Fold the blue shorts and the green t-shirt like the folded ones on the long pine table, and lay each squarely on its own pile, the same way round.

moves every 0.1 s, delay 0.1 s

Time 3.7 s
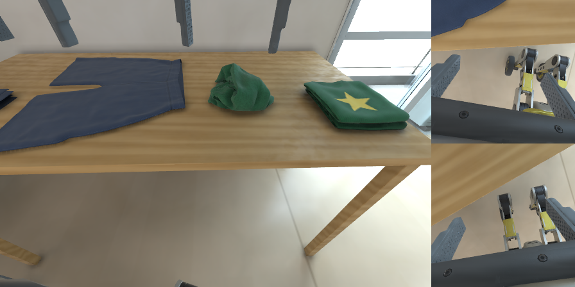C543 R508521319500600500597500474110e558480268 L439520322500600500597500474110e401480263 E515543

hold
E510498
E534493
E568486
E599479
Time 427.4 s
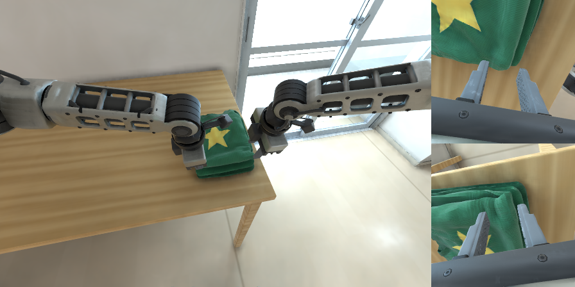C550 R531610332487597523520525405039e600527293 L492610324503597526520525405039e419540300 E500550

R496517503 L503517505
R497515502 L502515504
R498514502 L501514503
R498513502 L501513502
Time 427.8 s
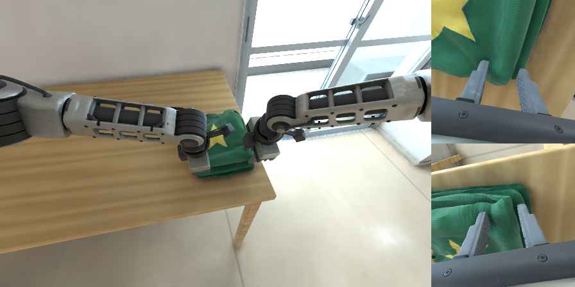C550 R530617333486596524520527406039e598532295 L493617326503596528520527406039e423545300 E500550

R498512502 L501512502
R498508501 L501508502
hold
R500500501
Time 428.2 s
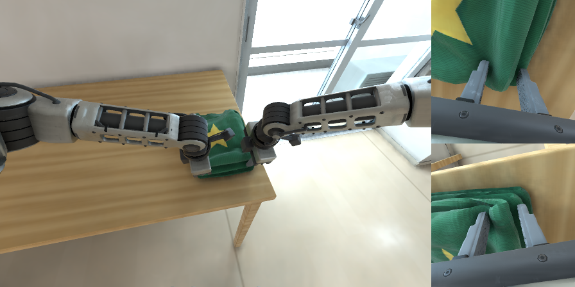C550 R529621334486596524520527406039e596535296 L493621327503596528520527406039e424548300 E500550

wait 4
L500499500
hold
hold
hold
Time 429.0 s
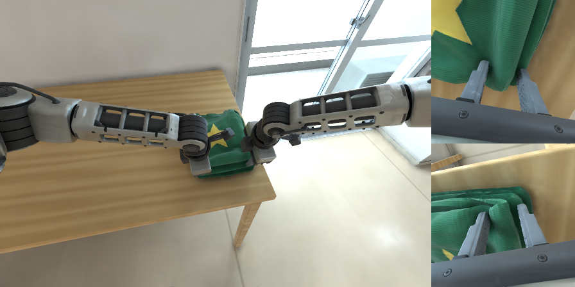C550 R529621334486596524520527406039e596535296 L493621327503596528520527406039e424548300 E500550

R500500501502500501493 L500500502502500500494
R499500503504500501487 L500500503504500501488e501497502
R499500504506500501500e502501499 L499500504506500502500
R499500504507500501494e502500499 L499500504507500502493
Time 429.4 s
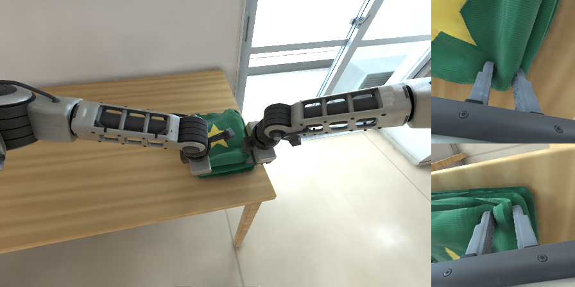C550 R529620335485595528519531407026e596535296 L493620327502595531520530407027e424547300 E500550

R499499503509500502500e505502497 L499499504509500501500
R500500503510500502493 L499500503511500502494
R500500504513500503500 L499500504513500503500
R499500504514500503500 L500500504514500503497
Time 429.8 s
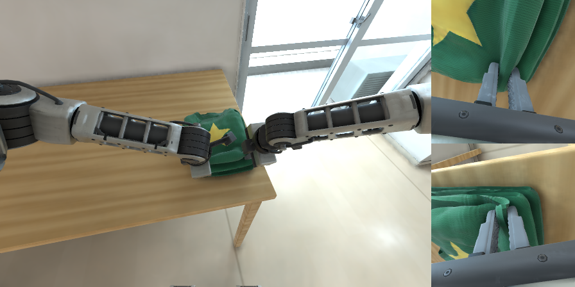C550 R529620337483590541519544412014e598536295 L493620329499589545519544412014e425547300 E500550

R499500502510500502500 L500500502510500502493
hold
L500500501501500500506
R500500501500500500493 L500500501500500500495
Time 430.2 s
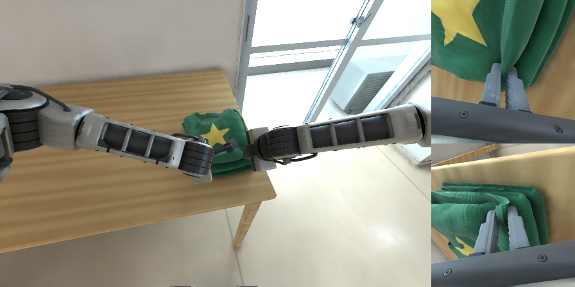C550 R528620337480584551517554418014e601540292 L493620330498584555517554418008e427548301 E500550

R500500501500500500493
hold
R500500500
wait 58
R501497498 L500497498
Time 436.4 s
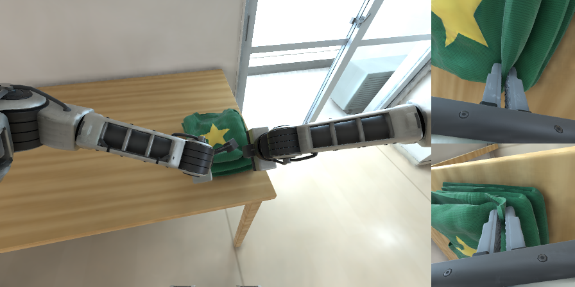C550 R528620337480584551517554418008e601540292 L493620330498584555517554418007e427548301 E500550

R502494496 L501494495
R502495494 L502495494
R502498493 L503498493
R503501492 L503500492
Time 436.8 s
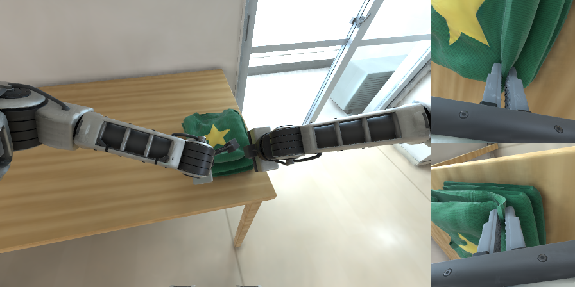C550 R529618335480584551517554418008e602539292 L493618328498584555518554418007e427548301 E500550

R503501492 L503501492
R502501494 L502501495
L501501498
hold
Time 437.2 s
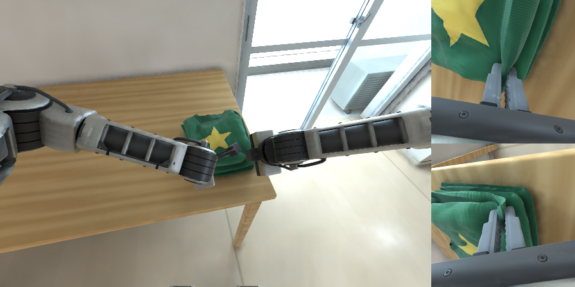C550 R530618333481584551517554418008e603539290 L494618325498584555517554418007e428549301 E500550

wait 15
R501502498 L501502498
R501503497500500500505 L501503496500500500510
L500502498500500500503
R500499501500500500512 L500499501500500500503
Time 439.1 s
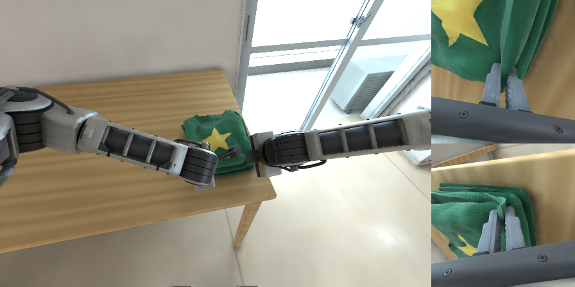C550 R530619332480584551517554418008e604540290 L495619325498584555517554418017e428549301 E500550

R499498504 L499497504
R499497505500500500506 L499497504500500500514
R499497502 L499497503
R500497498 L500498498e502497501
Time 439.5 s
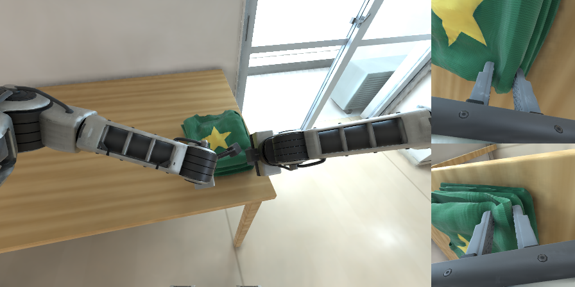C550 R530618333480584551517554418026e603540290 L494618326498584555517554418026e428549301 E500550

R502498491 L502498491e504499501
R503499484 L504498484500500500503e505501501
R504499480 L504498480
R504498479499500500504e508499494 L504498479499500500500
